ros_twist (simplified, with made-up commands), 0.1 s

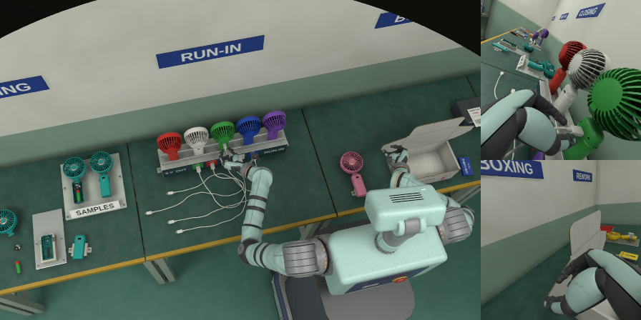R 393 -248 255, 75 25 -62, 31 -95 -1, 14, tips 13 21 105, 13 58 105, 6 37 62. L 563 353 164, 96 4 -28, 8 -99 14, 8, tips 13 -25 104, 13 -54 105, 5 -37 61. Base. Camera -230 516 1894, 39 -11 -91, -22 -97 2

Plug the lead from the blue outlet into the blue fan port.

right_twist: {linear: {x: 0.000, y: 0.000, z: 0.000}, angular: {x: 0.00, y: 0.00, z: 0.00}}
right_gripper: {position: 0.014}
right_thumb: {thumb_x: 0.000, thumb_y: 0.000, thumb_z: 0.000}
right_index: {index_x: 0.000, index_y: 0.000, index_z: 0.000}
right_middle: {middle_x: 0.000, middle_y: 0.000, middle_z: 0.000}
left_twist: {linear: {x: 0.000, y: 0.000, z: 0.000}, angular: {x: 0.00, y: 0.00, z: 0.00}}
left_gripper: {position: 0.011}
left_thumb: {thumb_x: 0.000, thumb_y: 0.000, thumb_z: 0.000}
left_index: {index_x: 0.000, index_y: 0.000, index_z: 0.000}
left_middle: {middle_x: 0.000, middle_y: -0.009, middle_z: 0.009}
cmd_vel: {linear: {x: -0.002, y: 0.000}, angular: {z: 0.01}}
